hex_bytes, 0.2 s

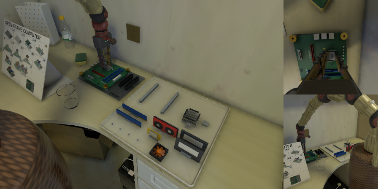R -202 550 845, 0 100 0, 59 0 81, 31. Base. Camera 1379, 0 68 73, 100 0 0

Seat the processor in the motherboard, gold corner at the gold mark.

80180B8057FD7FA81CA67800800800
